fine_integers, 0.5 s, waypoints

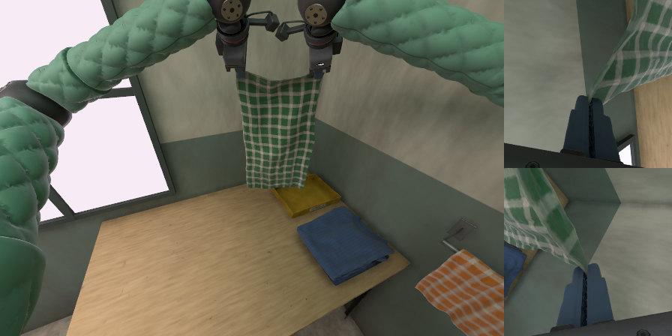R 741 -93 744, 71 -20 -67, 69 4 72, 2. L 728 125 744, 72 4 -70, -70 -4 -72, 2. Base. Head 8 35. Camera 153 13 821, 81 11 -58, 14 -99 0
74106,-9283,74363,17188,16365,5310,196,72812,12474,74423,-17953,16904,-7165,190,0,0,0,1377,6105

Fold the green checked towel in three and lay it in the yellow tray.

74951,-9535,74158,17120,16447,5330,0,73395,12160,74232,-18025,16820,-7129,0,2,12,4,1370,6104
